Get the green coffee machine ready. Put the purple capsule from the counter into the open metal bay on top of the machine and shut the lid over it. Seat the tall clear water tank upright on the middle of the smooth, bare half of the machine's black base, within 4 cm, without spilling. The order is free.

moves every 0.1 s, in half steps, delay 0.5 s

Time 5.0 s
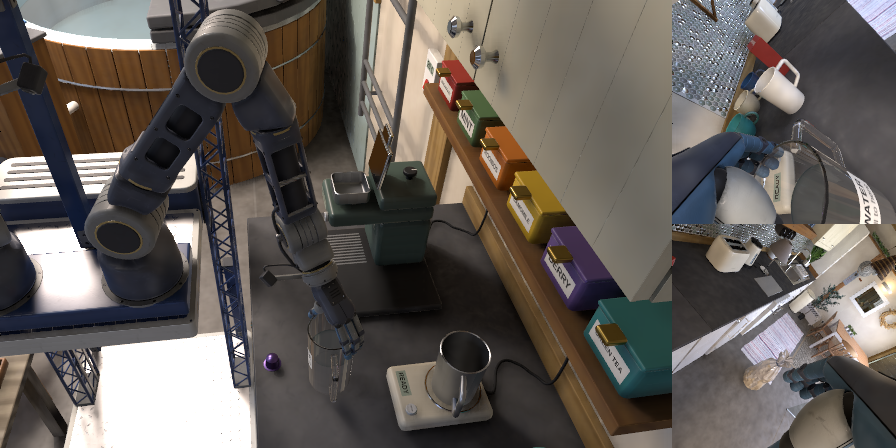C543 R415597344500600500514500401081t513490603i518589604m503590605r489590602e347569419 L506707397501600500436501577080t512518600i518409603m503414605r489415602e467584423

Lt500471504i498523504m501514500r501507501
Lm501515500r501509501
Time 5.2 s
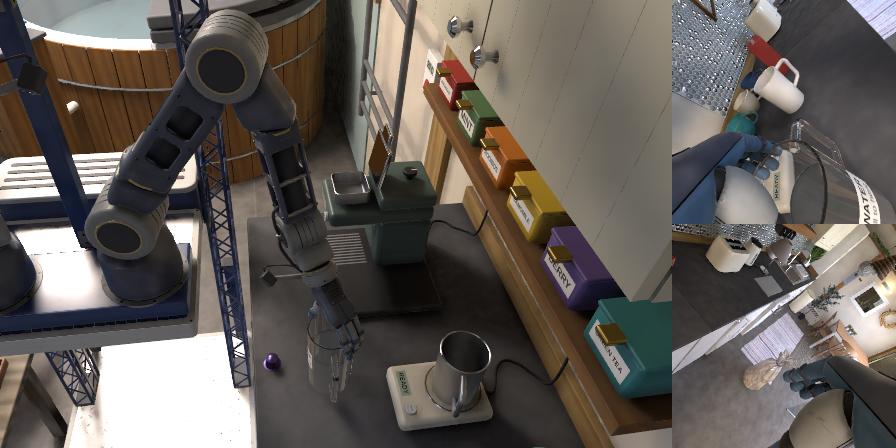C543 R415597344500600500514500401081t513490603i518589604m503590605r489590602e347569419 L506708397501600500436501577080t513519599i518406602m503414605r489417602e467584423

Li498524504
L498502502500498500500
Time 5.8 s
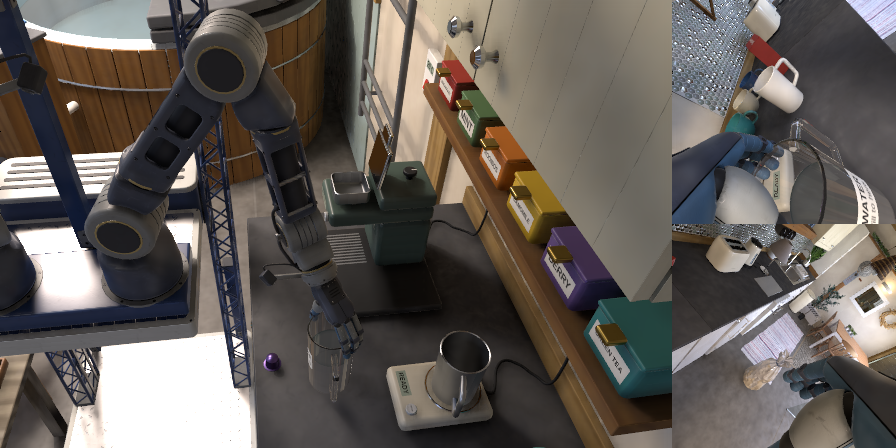C543 R415597344500600500514500401081t513490603i518589604m503590605r489590602e347569419 L506708398500600500436500577080t513511602i519409603m503413605r489416602e466584423

L524450541500468498500t494474502r502508501e456478511
L534466558500466498500e474490513
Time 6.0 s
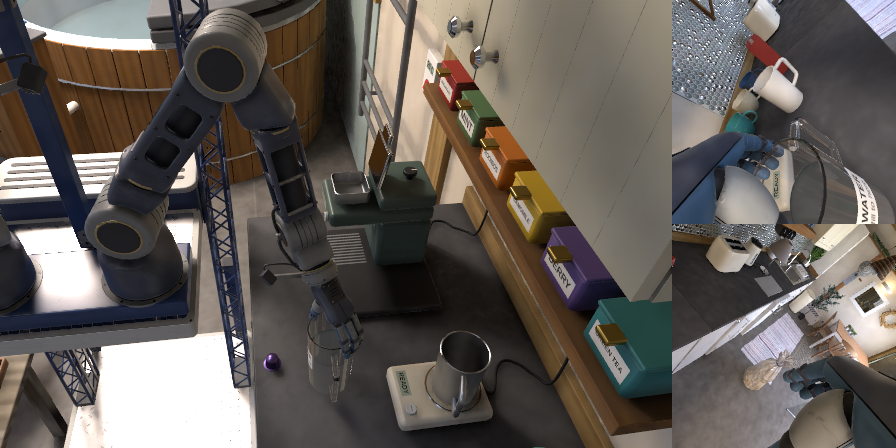C543 R415597344500600500514500401081t513490603i518589604m503590605r489590602e347569419 L506707398500600501436500577080t514512603i519409603m503413605r489416602e466584423

L540484571500466500500t493475502e496500516
L542494575500466500500e508508517
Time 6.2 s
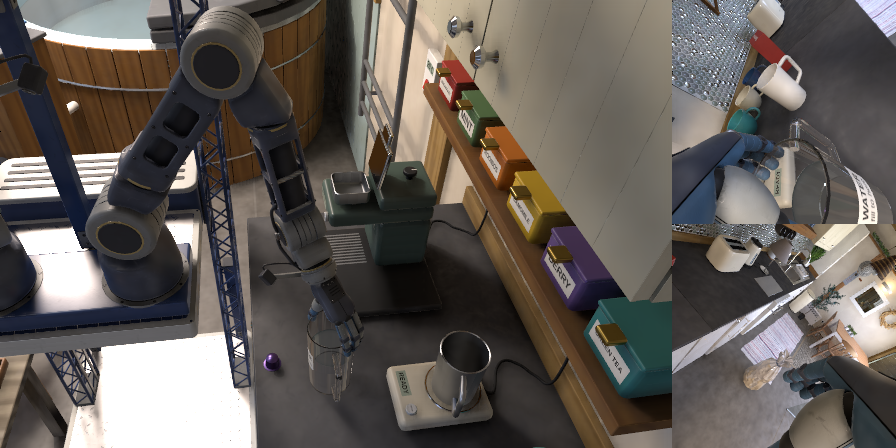C543 R415597344500600500514500401081t513490603i518589604m503590605r489590602e347569419 L506706398500600500432499573080t516511603i519410603m503413605r488416602e464583424

L544494577500466500500e512508517
L544496577500466500500t493476502r503509501e516510518
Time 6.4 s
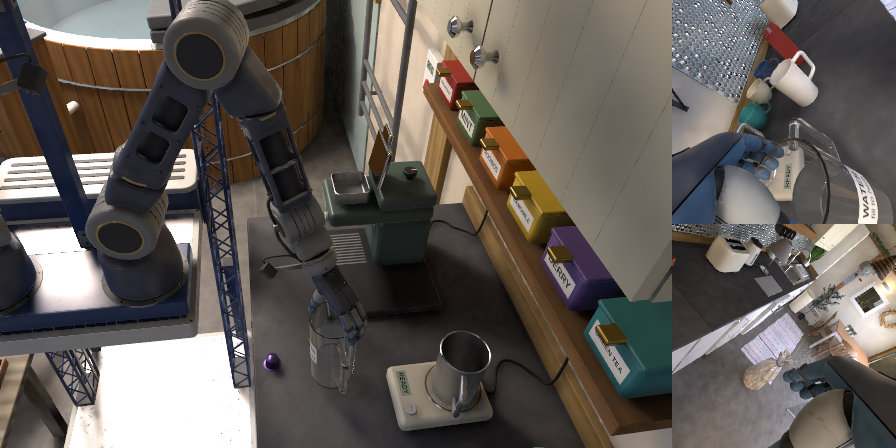C543 R415597344500600500514500401081t513490603i518589604m503590605r489590602e347569419 L508700400499600500425500567080t516511603i518410603m503413605r488416602e459579425

L544496577500466498500e518512518
L544496577500466498500e518512516
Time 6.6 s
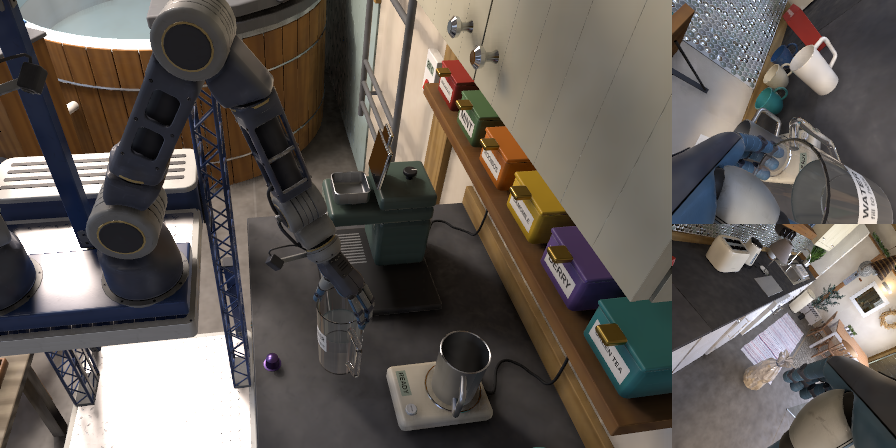C543 R415597344500600500514500401081t513490603i518589604m503590605r489590602e347569419 L511697406500600500417500556080t516511603i518410603m503413605r489416602e456578426

L544496577500466500500e518514516
L544494577500466500500e520516516
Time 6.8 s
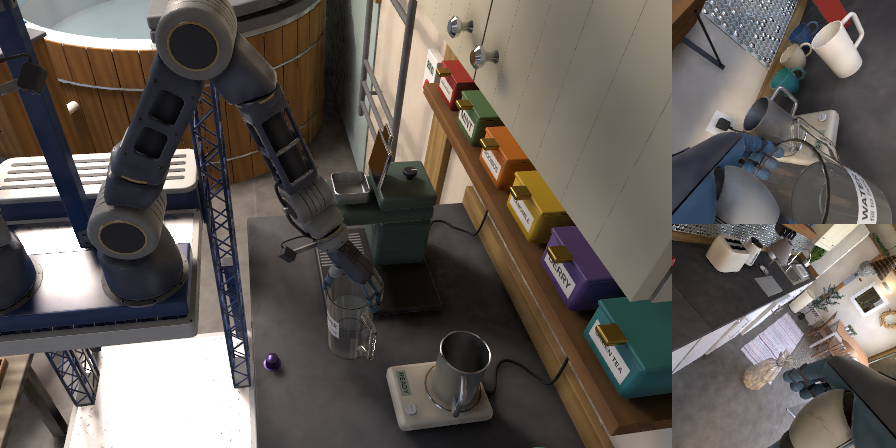C543 R415597344500600500514500401081t513490603i518589604m503590605r489590602e347569419 L516697414500600500411500545080t514511603i518410603m503413605r489416602e457579428

L542496575500466498500e521516514
L538496571500468498500e521516512
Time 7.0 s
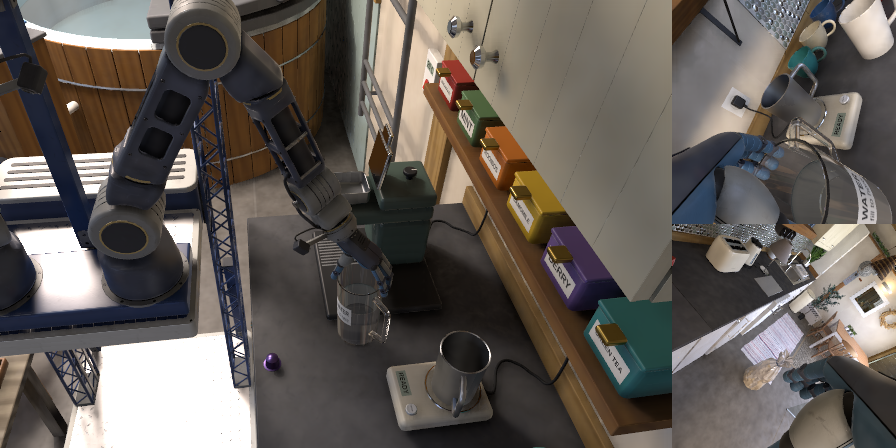C543 R415597344500600500514500401081t513490603i518589604m503590605r489590602e347569419 L521697423499600500406499533080t514511603i518410603m503413605r489416602e459580430

L532498558500474500500t495477502i497524504m502518500e519516508
L525502543500480500500e520514502
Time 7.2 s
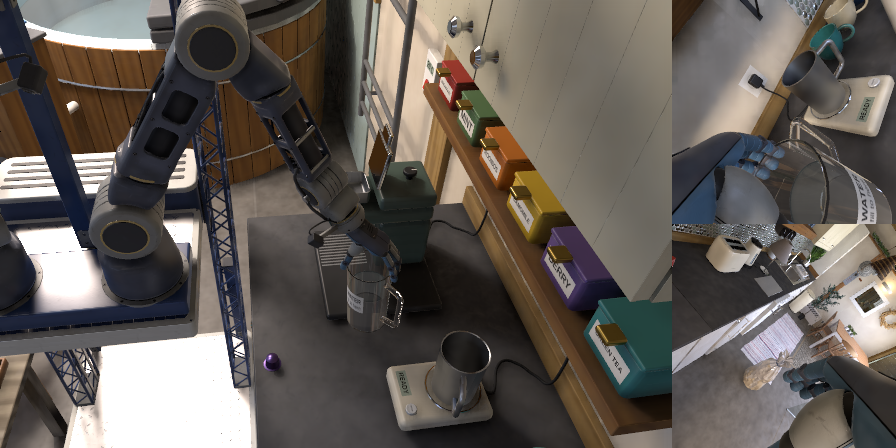C543 R415597344500600500514500401081t513490603i518589604m503590605r489590602e347569419 L526697431499600500402500521080t513511603i519410603m503413605r489416602e461581432

L515508528500488498500e520514498
L506512515500494498500e519514496
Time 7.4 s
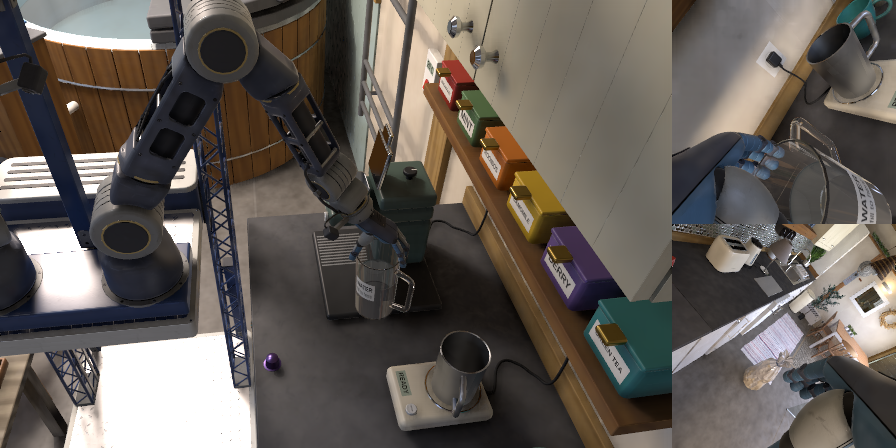C543 R415597344500600500514500401081t513490603i518589604m503590605r489590602e347569419 L531697439499600499400499508080t513511603i519410603m503413605r489416602e463582434

L501514508e517514494
L500514504t495478502m501518500e515512494
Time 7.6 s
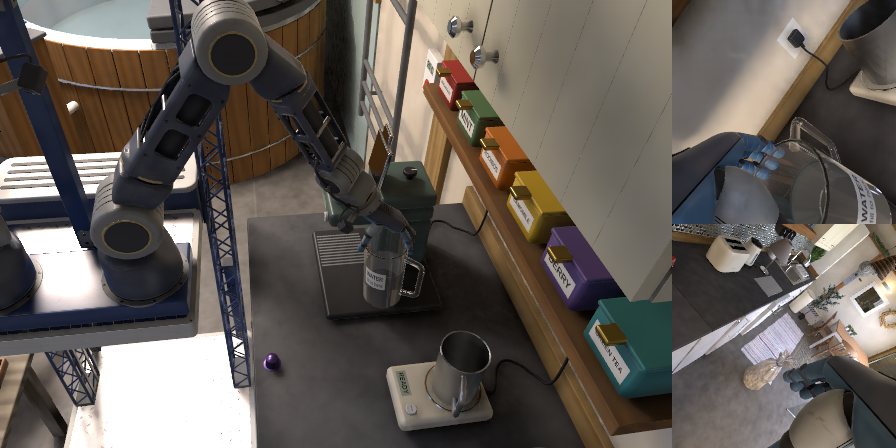C543 R415597344500600500514500401081t513490603i518589604m503590605r489590602e347569419 L535698447500600499400500495080t512511603i519410603m503413605r489416602e466584435

Le510508497
L498506504
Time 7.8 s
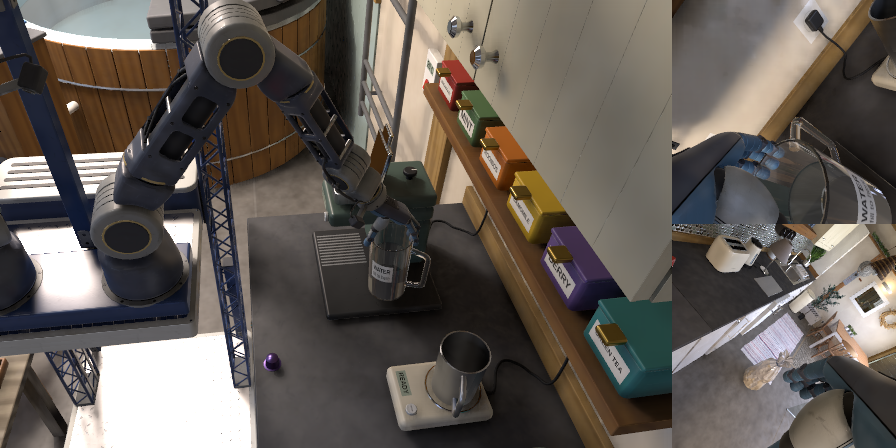C543 R415597344500600500514500401081t513490603i518589604m503590605r489590602e347569419 L539699452499600499401499488080t512511603i519410603m503413605r489416602e468586436

hold
hold
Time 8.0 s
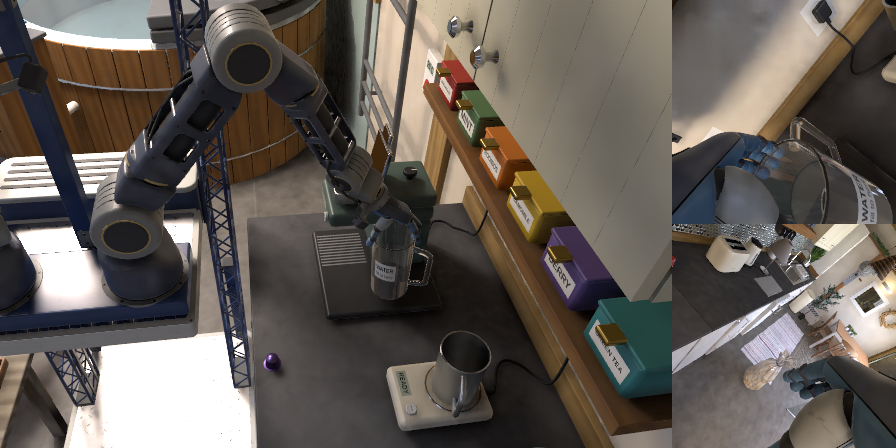C543 R415597344500600500514500401081t513490603i518589604m503590605r489590602e347569419 L540701454500600499401500485080t512511603i519410603m504413605r489416602e471588435

L496510504t497484503i498518504m501514501r502507501
L496508504t499495501i499506502m500505500r501502500
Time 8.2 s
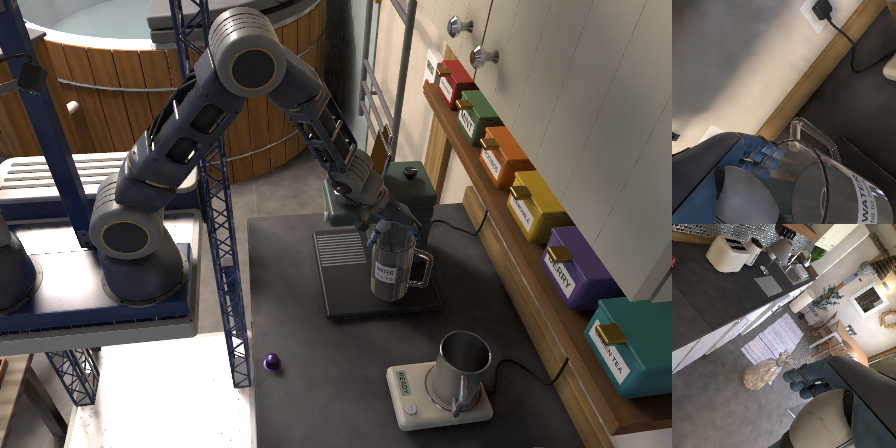C543 R415597344500600500514500401081t513490603i518589604m503590605r489590602e347569419 L540702454500600499401500485080t512511603i519410603m504413605r489416602e471588435

Lt500501500i500499500m500499500r500499500
L494504501t500502499i500497498m500496499r500497500
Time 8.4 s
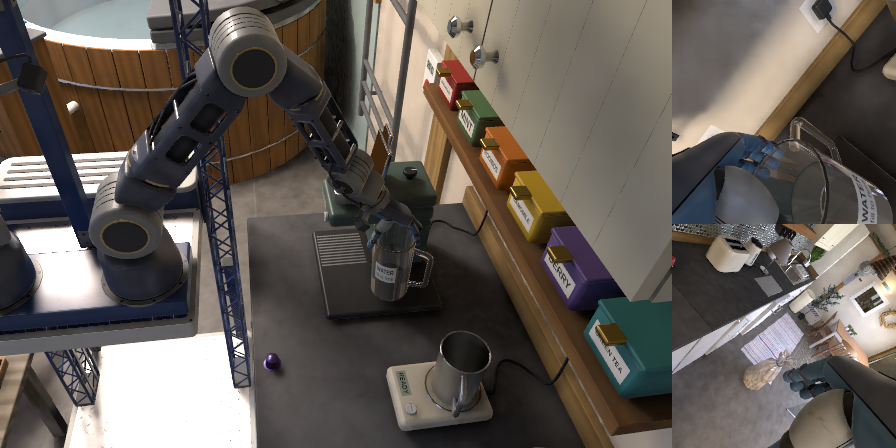C543 R415597344500600500514500401081t513490603i518589604m503590605r489590602e347569419 L540702454499600499401499485080t513511603i519410603m504413605r489416602e472588435

L494492501t499503499i500496497m500495498r500495500
L496476502t499508495i499488491m500488493r500485494
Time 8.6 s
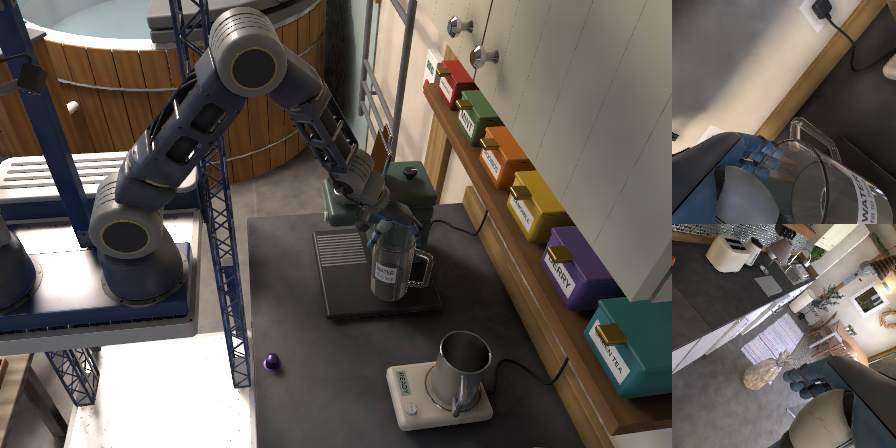C543 R415597344500600500514500401081t513490603i518589604m503590605r489590602e347569419 L540702454499600499401499485080t512511603i519410603m504413605r489416602e472588435

L492458501t501510493i498483488m500488493r500488494e462476518
L488450501t502507495i499488491m500489493r500491495e451472523
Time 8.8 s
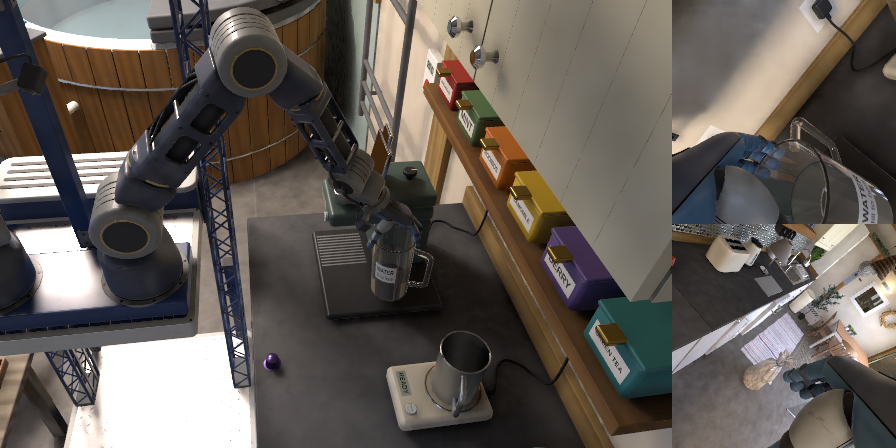C543 R415597344500600500514500401081t513490603i518589604m503590605r489590602e347569419 L540702454499600499401499485080t514513602i519409603m503413605r489416602e472588435

L482460500t499502498i499499500m500496498r500495496e458476515
L480476500t499498500i500506505r500497498
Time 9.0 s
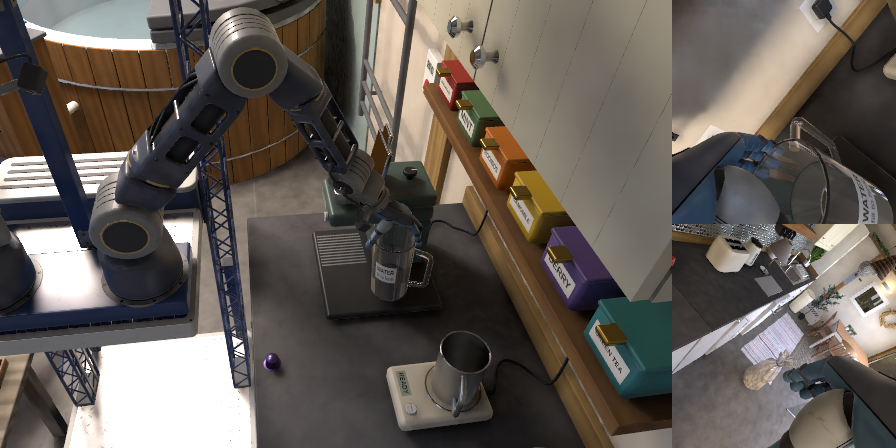C543 R415597344500600500514500401081t513490603i518589604m503590605r489590602e347569419 L540702454499600499401499485080t513516601i519407602m503411605r489414602e472588435

L486488500
Li500504503
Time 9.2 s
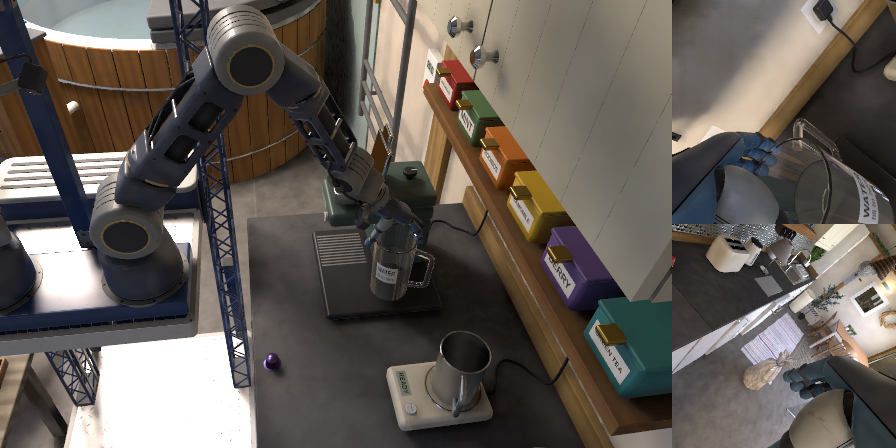C543 R415597344500600500514500401081t513490603i518589604m503590605r489590602e347569419 L540700454500600499401500485080t513518600i519404599m503406603r489409601e470587436

Lm500501500
hold
